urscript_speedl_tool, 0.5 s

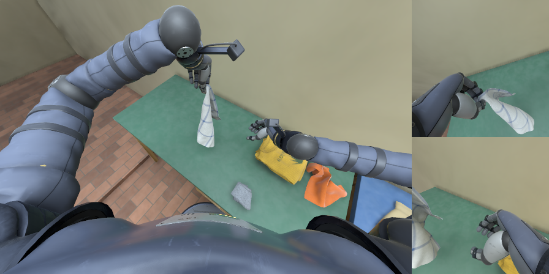R 191 486 323, -53 82 23, 39 -1 92, 35, tips 15 22 124, 21 72 125, 4 72 125, -12 72 122, -28 74 109. L -7 305 384, 0 100 0, -22 0 -97, 0, tips 15 -46 122, 21 -58 125, 4 -55 124, -13 -53 122, -28 -55 109. Base. Head 3 58. Camera 1528, 0 85 53, 100 0 0

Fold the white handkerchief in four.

speedl(in_tool([0.094, 0.071, 0.088, 0.25, 0.00, -0.35]), a=5) # right
rq_move(167) # right
set_thumb([0.000, 0.002, 0.000]) # right
set_index([0.000, -0.002, 0.000]) # right
set_middle([0.000, -0.002, 0.000]) # right
set_ring([0.000, 0.000, 0.000]) # right
set_little([0.000, 0.000, 0.000]) # right
speedl(in_tool([0.000, 0.000, 0.000, 0.00, 0.00, 0.00]), a=5) # left
rq_move(255) # left
set_thumb([0.000, 0.000, 0.000]) # left
set_index([0.000, 0.000, 0.000]) # left
set_middle([0.000, 0.000, 0.000]) # left
set_ring([0.000, 0.000, 0.000]) # left
set_little([0.000, 0.000, 0.000]) # left
set_base([0.000, 0.000, 0.000])
set_head([0.00, 0.00])
